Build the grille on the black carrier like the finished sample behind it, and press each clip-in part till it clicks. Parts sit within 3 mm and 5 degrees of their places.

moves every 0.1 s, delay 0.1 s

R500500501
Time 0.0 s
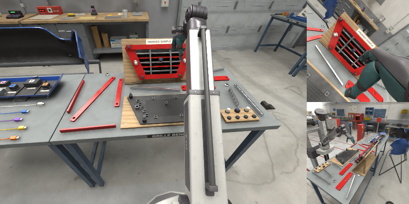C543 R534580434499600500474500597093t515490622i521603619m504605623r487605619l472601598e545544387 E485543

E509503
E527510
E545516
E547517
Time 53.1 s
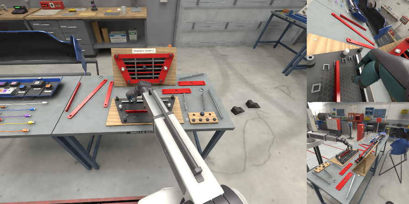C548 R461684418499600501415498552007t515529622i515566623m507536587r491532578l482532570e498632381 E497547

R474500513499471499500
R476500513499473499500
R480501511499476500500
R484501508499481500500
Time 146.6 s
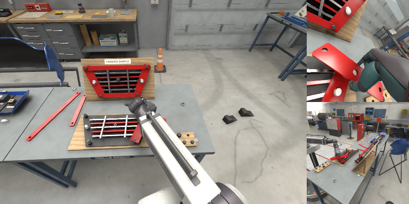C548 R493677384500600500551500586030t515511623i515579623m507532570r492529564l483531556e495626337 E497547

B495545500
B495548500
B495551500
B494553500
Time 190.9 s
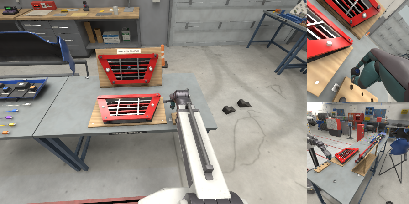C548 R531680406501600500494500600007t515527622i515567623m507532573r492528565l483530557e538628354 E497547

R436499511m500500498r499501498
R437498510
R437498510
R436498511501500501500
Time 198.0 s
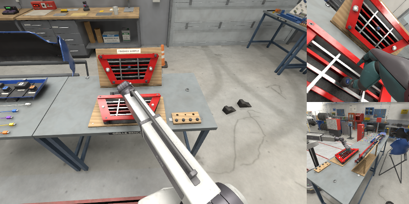C548 R455681424500600500494500600027t514515623i515579623m506536587r492531578l482532570e474630376 E497547

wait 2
Rt500499500i500501500
Rt500495501i500507499
Rt500486502i500515498
Rt500479501i500520497
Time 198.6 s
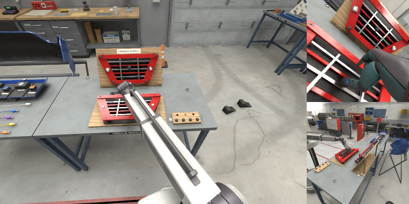C548 R455681424500600500494500600029t515515622i515581623m506536587r492531578l482532570e474630375 E497547

Rt500480499i500517496
hold
hold
hold
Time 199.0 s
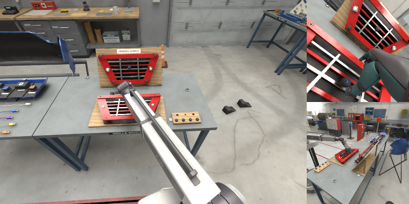C548 R455681424500600500494500600062t515492622i515602619m506536587r492531578l482532570e474630375 E497547

hold
R514500496500498500500
R530500492500495500500
R545500487500492500500
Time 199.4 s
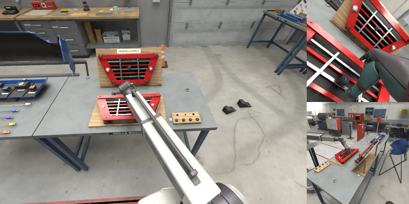C548 R459681423500600500492500600064t515490622i515603619m506536587r492531578l482532570e476630375 E497547

R553501484500491500500t500502500i500499501
R558501483500490500500t500506500i500496501
R560501483499490500500t500509500i500493502
R559501483499490500500t500510500i500491503
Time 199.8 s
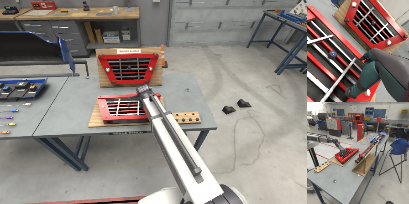C548 R483682416500600501478499597059t515494622i515600619m506536587r492531578l482532570e499630367 E497547

R558501484500490500500t500509499i500492502
R558500484500489499500t500510492i500493498
R560500483499489499500t500511487i500491492
R560501483499490499500t500509488i500490487
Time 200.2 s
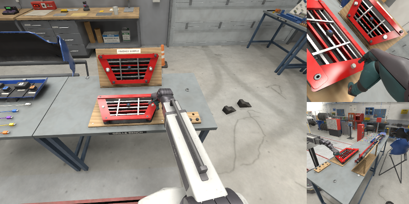C548 R508682408500600501462499593040t515508617i515589621m506536587r492531578l482532570e524630360 E497547

R560501483499490499500t501509491i501490486
R559501483499489499500t501509494i501491491
R559501483499489500500t501505497i502490496
R559502484499490500500t501504498i501497499
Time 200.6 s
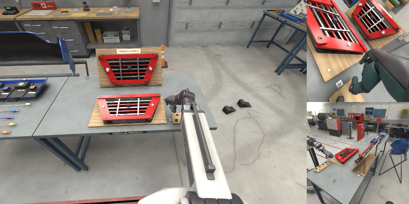C548 R534682401500600501448499585021t516520605i516576606m506536587r492531578l482532570e548630354 E497547

R558502484499490499500t500504499i500497500
R556505484499490499500t500502500i500498500
R553510485499490499500t500503499i501494498m500500498r500500497l500500499
R540520489499493499500t500501500i500498500m500501500r499500500l500500501
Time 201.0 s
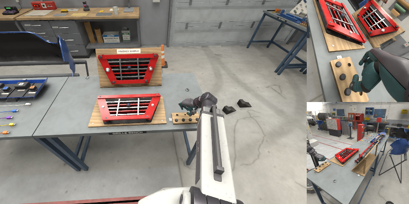C548 R559683393499600501436499576016t517523605i517572605m506536587r492531578l482532570e571631351 E497547

R525529494499496499500t500502499i500497499m500500499r500500499l500500501
R512529497499497499500t501500500i499501501m500500501r500500501
R504522500m500500501
R501512501t500499500
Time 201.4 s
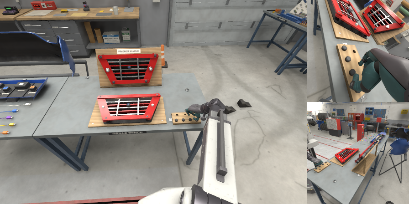C548 R568694390500600500431499572013t517525604i517570605m506536586r491531578l482532570e582639350 E497547

Ri500501500
hold
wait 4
R499501501
hold
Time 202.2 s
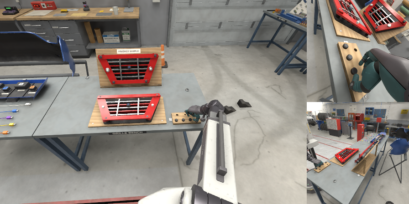C548 R569696390500600500431500572014t517524604i517571605m506536587r491531579l482532570e582641350 E497547

hold
hold
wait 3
R500506500
R500512500
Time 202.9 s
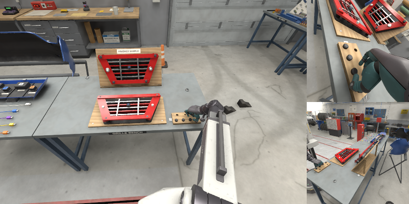C548 R568697390500600500431500572014t517524604i517571605m506536587r491531579l482532570e582642350 E497547

R500513501
R500511501
R500507501
hold
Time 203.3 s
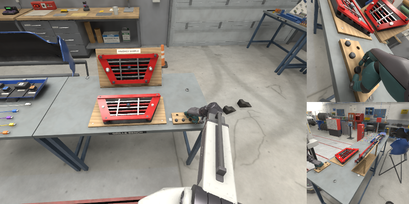C548 R568701391500600500431500572014t517524604i517570604m506536587r491531579l482532570e582646350 E497547

Rt500503500i500498501
Rt500505500i500496501
hold
Rt500503500
Rt500502500i500496500
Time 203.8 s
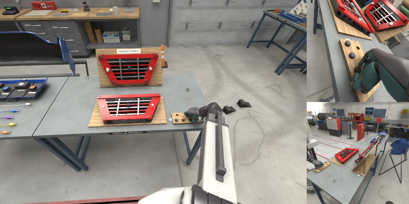C548 R568701391500600501431499572009t517528604i518568604m506536587r491531579l482532570e582646350 E497547

Rt500502500
Rt500497500i500496500
Ri500496500
Rt501499500i500501501
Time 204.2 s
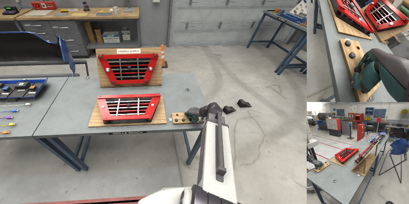C548 R568701391500600500431499572007t517528604i518565604m506536587r491531579l482532570e582646350 E497547

R501502500t501504499i500499500m500500499r500500498l501500499
Rt500506499i500498500m500498496r500499496l501499496
Rl502499496
Ri500497500m500498496r500499496l502499496
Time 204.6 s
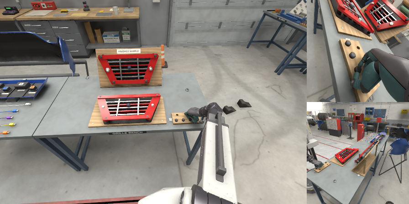C548 R568702391500600500431500572004t517530604i518564604m506535584r492531576l482531568e582646350 E497547

Rt501503499m500498496r500499496l501499496
Rm500498496r500499496l501499496
Ri501496499m500499496r500499496
Rt500503499m500499496r500499496l501500498
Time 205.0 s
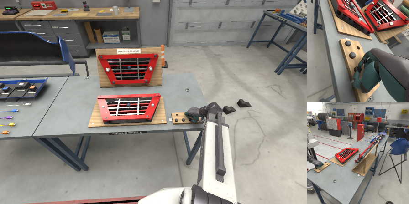C548 R568701391500600500431500572002t518531604i518564604m506533579r492530572l484530562e582646350 E497547

R500494501500501500500
R498480503m500500497r500499496l500501499
R489471511500504500500
R474472525500509500500t500504498i500495498m500500497r500500497l500501499
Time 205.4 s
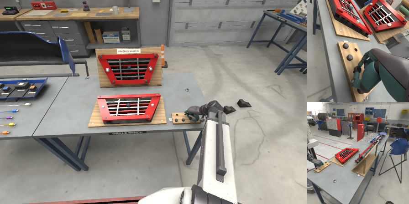C548 R567696391500600500432500573002t518531604i519564604m507532575r492528569l484530560e581643350 E497547

R462478535500513500500
R457486540500515500500
R455490543501516500500r500500497
R453491543501516500500
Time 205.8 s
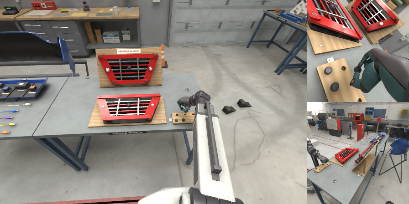C548 R551687406500600499448501585002t518531604i518563604m507532573r492529567l483531559e567634359 E497547

R453491543501516501500
R455492543502516501500
R455492542502516500500
R455491542501516500500
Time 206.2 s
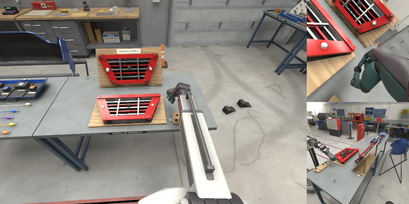C548 R530683425500600500470500595002t518531604i518564604m507532573r492529566l483531558e546632373 E497547

R459492538501514500500
R464495533501513500500
R474501524501509501500
R485510515501505501500
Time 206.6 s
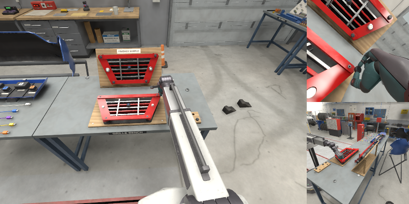C548 R513681440500600500491500600002t518531604i518564604m507532573r492529566l483531558e526629387 E497547

R494512507
R499506502500501500500
R501501500
hold
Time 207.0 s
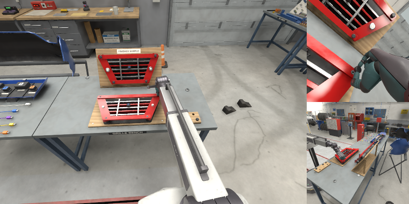C548 R510684443500600500494500600002t518531604i518564604m507532573r492529566l483531558e521632391 E497547

hold
hold
hold
hold
R502499500
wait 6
R500504501
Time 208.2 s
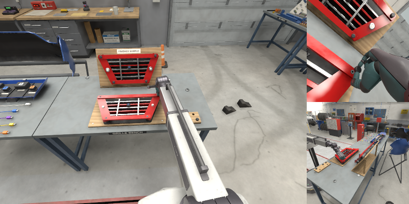C548 R511684443500600500494500600002t518531604i518564604m507532573r492529566l483531558e521632390 E497547

R499507501
R499505500
R500503500
R501503500
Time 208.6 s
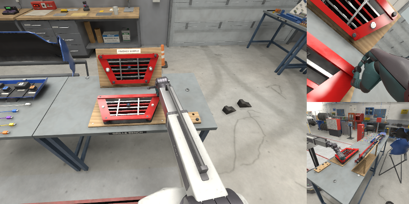C548 R510686443500600500494500600002t518531604i518564604m507532573r492529566l483531558e521634390 E497547

R501504500
R501504500
R501503501
R501502501
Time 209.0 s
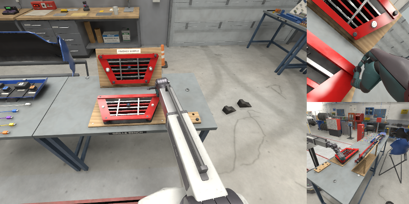C548 R510687442500600500494500600002t518531604i518564604m507532573r492529566l483531558e521635390 E497547

hold
hold
hold
R500501500
R500503500t500503499i500497499
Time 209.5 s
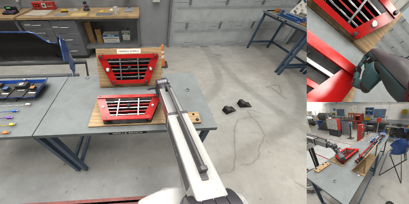C548 R510688443500600500494500600002t518531604i518564604m507532573r492529566l483531558e521635391 E497547

R501504501t500501500i500499500r500500499
R501503501t500499500i500501500r500499500l499500500
R501502500r499500500l500500499
Rt500499500r500500499l501500500
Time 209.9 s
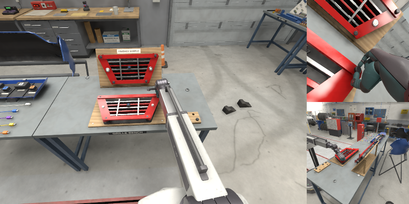C548 R510689443500600500494500600003t517530605i518565605m507532573r492528567l483531558e521637391 E497547

Rt500498500i500501500r500501500l501500500
Rt500496500i499503500
Ri499504500
R501499501i500502500m500501504r500500503l500500504
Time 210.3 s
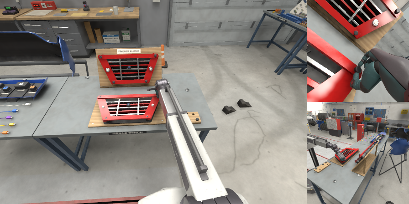C548 R510690442500600500494500600008t517527605i518567605m507532573r492529567l483531558e521637390 E497547

R501496501i500501500m500502508l499500505
R501493501m500503509r500500503
R501493501m500502508r499501503l500500506
R501495501t500502499i500499500m500502507r499502508l500501509
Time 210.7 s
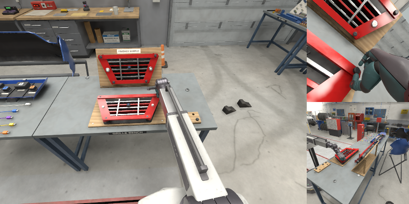C548 R510687443500600501494500600011t517526605i518569605m507534581r492529570l482531563e521635391 E497547

R501497501t500506500i500496500r499502507
Rt500505500
R501499500i501495500
Ri501495499
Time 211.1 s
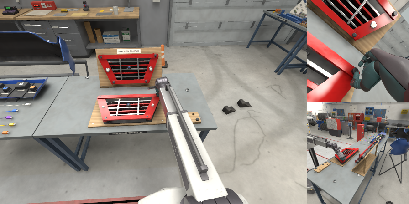C548 R511686443500600500494500600005t517531604i518565605m507536587r491531579l482532570e521634391 E497547

Rt500501499i501495499
Rt500502500i500495499
Rt500503500i500495499
R501501501t500504500i501496499
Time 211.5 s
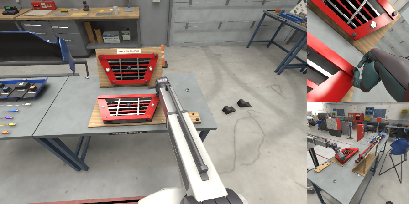C548 R511686443500600500494500600000t517533604i519559604m507536587r491531579l482532570e521634391 E497547

R501503501t500504500i501496499
R501505500t500504500i501496499
R500506500t500503500
R500508501t500503501
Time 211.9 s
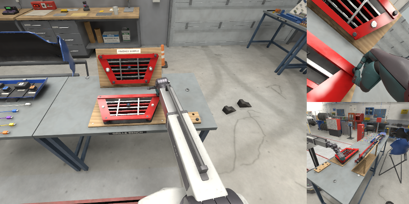C548 R511687443500600501494499600000t517538603i520554603m507536587r491531579l482532570e521635391 E497547

R501510501t501503501
R501512502t501503502
R500514502t501502503
R500515502
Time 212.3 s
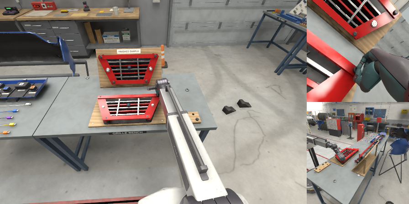C547 R510688444500600501494499600000t517541601i520552600m507536587r491531579l482532570e521636392 E497547

R500515502
R500515502
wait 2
R502500503t501494505i498509505
R508487505499501499500t501489505i497514506
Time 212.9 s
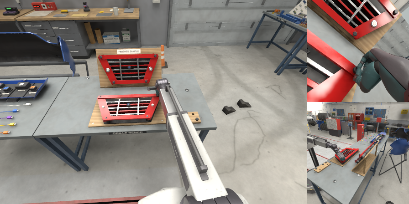C547 R510688444499600501494499600000t517541600i521552600m507536587r491531579l482532570e521637393 E497547

R527484513500504499500t500484505i496518505
R545488520500506500500t500488501i498511502
R554498525500507500500t499491500i499508500
R557506527500508500500t499493500i500507499
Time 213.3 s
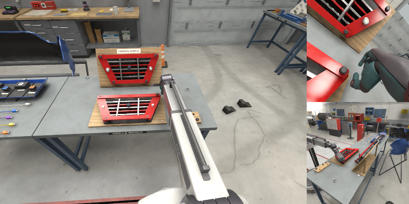C548 R522683448500600500499500600011t518527606i517570606m507536587r491531579l482532570e529631396 E497547

R558509527500509500500t499494501i500506499
R558509527501508499500
R558510527501508499500
R557510527500508500500
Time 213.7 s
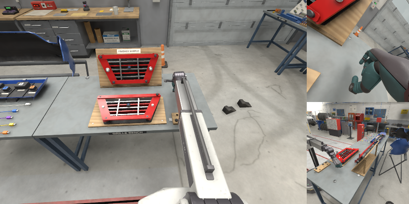C548 R547687460500600500512500599022t517519606i517577605m507536587r491531579l482532570e547634407 E497547

R556509527500508500500
R553510525500508499500
R545516520500507499500
R534521516501505499500
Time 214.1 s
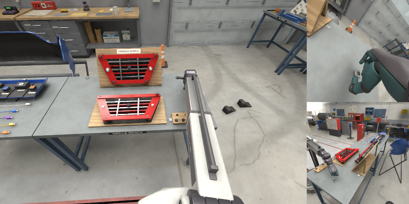C548 R571691471500600500523500597023t517519606i517577605m507536587r491531579l482532570e566638419 E497547

R519522509
R508520503
R501513501
hold
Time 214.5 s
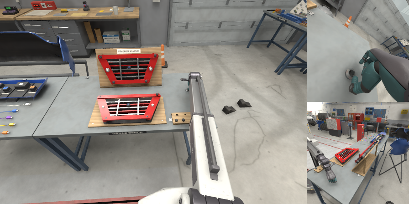C548 R581700476500600500528500596023t517519606i517577605m507536587r491531579l482532570e573646424 E497547

hold
hold
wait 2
R499500499
hold
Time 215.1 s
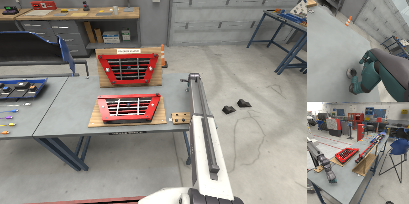C548 R580701476501600501528499596023t517519606i517577605m507536587r491531579l482532570e573647424 E497547

R500500500
hold
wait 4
R497505497499501501500
R494511495
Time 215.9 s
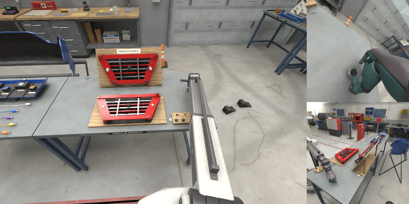C548 R580701476501600500528499596023t517519606i517577605m507536587r491531579l482532570e573647423 E497547

R496513496
R499512498
R500507500
hold
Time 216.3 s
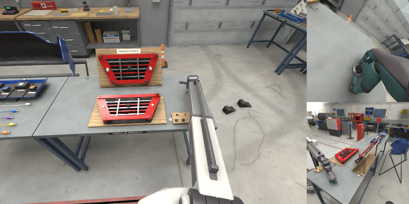C548 R578706474500600500528500596023t516519606i517577605m507536587r491531579l482532570e571651422 E497547

Rt501503499i500497500
Rt501504498i500495500
Rt501504498
Rt500505499i500496500
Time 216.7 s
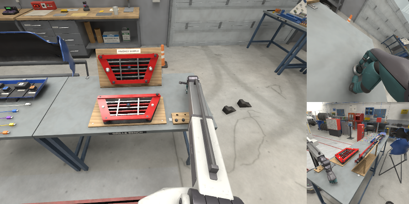C548 R578706475500600500529500596020t517521605i517576605m507536587r491531579l482532570e571652423 E497547

Rt500505500i500496501
Ri500496501
Ri500496501
Rt500497500i500499500
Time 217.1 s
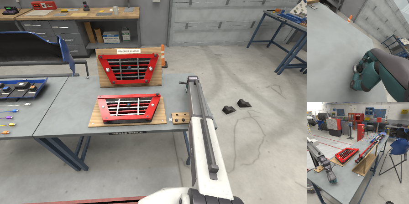C548 R578706475500600500529500596013t517527604i517572605m507536587r491531579l482532570e571652422 E497547

Rt500500499i500497499m500500498r500500497l501500499
Rt500502499m500498496r500499496l502499496
Rt500503499i500496499m500498496r500499496
Rm500498496r500499496l502499496
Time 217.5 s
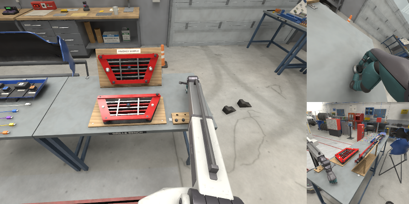C548 R578706474500600500529500596012t517526604i517571604m507535585r491531577l482531569e571652422 E497547

Rm500498496r500499496l501499496
Rt500503499m500498496r500499496
Rm500499496r500499496l501500497
R498495498t501503499i501496500m500499496r500499496
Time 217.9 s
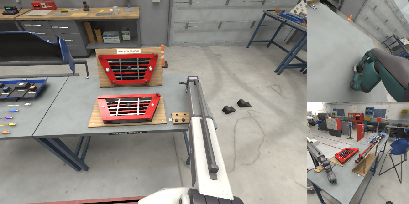C548 R578706474500600500529500596010t517526604i517570604m507533580r491530573l483530563e571652422 E497547

R493483495500499500500m500500497r500499496l501501498
R481477486500498500500m500500497r500499496
R465481473500496500500
R454487465500494500500t500505499i500496499m500500497r500500497l500500499
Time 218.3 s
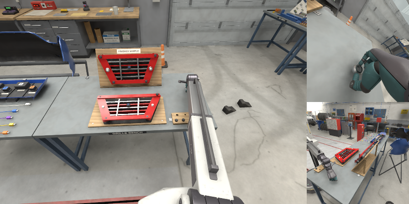C548 R574700471500600500527500596010t517526604i518570605m507532576r492529569l484530560e568646419 E497547

R451489463499493500500
R449489462499493501500
R451489463500494501500
R451489463500494500500r500501498
